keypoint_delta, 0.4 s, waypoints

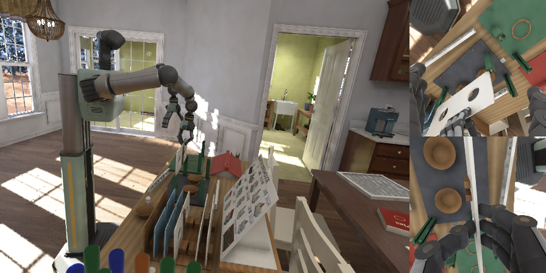R -90 422 1344, -12 99 -1, -99 -12 11, 0, tips 0 -10 144, 23 8 147, 0 8 146, -23 8 146. L -174 349 1493, 10 99 -12, 80 -1 61, 126, tips 0 76 145, 23 -74 147, 0 -74 147, -23 -74 147. Base. Camera 709, 2 27 96, 100 -9 0

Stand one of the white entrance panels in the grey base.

R500586500504501499495500500t500523487i500484492m500486494r500487494 L500500500500500500500500500t500500500i500501500m500500500r500501500 B500500500
